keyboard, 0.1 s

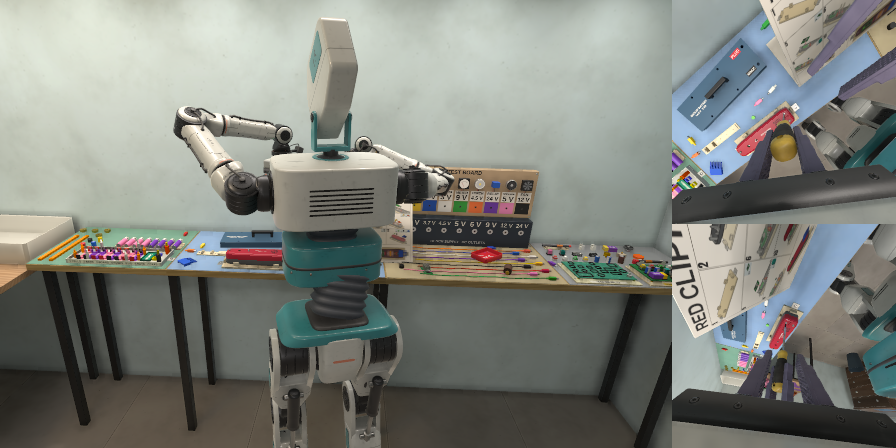R -67 458 1464, -66 73 -16, 24 0 -97, 44. L -179 483 1433, -1 100 0, 85 0 -52, 35. Base. Camera 712, 1 35 94, 100 -2 0

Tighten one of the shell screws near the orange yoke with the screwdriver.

L> d1 s1 q9 x34
